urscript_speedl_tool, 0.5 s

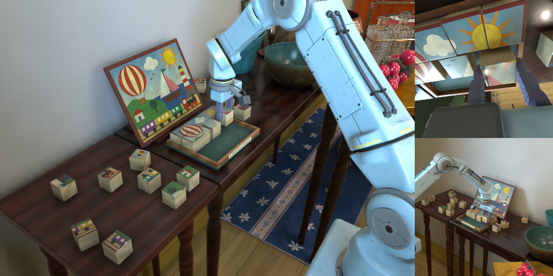R 47 535 899, 0 100 -1, 60 0 80, 38. Base. Camera 595, 1 57 82, 100 -1 0

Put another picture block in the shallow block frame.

speedl(in_tool([0.012, -0.028, 0.033, 0.00, 0.00, 0.00]), a=5)
rq_move(153)
set_base([0.000, 0.000, 0.000])
